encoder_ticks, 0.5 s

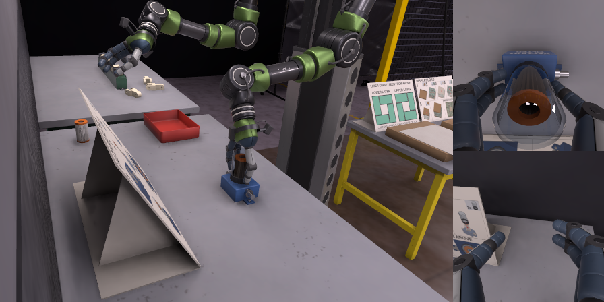R joints 20 3 102 53 -69 56, 647 -321 275, 80 -14 -59, -17 -99 0, 69, tips 0 -44 146, 12 43 147, -12 43 147. L joints -23 16 66 -40 -81 -90, 550 93 66, -2 -1 -100, 48 88 -1, 62, tips 0 40 146, 12 -39 147, -12 -39 147. Torso joints 832. Base. Camera 1246 554 523, -73 -54 -43, -62 78 7
2279,2084,3212,2651,1262,2682,69,0,-44,146,12,43,147,-12,43,147,1783,2233,2798,1596,1127,1029,62,0,40,146,12,-39,147,-12,-39,147,832,0,0,2048

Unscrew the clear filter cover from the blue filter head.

2279,2085,3210,2651,1263,2682,70,0,-44,146,12,43,147,-12,43,147,1847,2119,2947,1874,1508,271,52,0,35,146,12,-34,147,-12,-34,147,832,0,0,2048
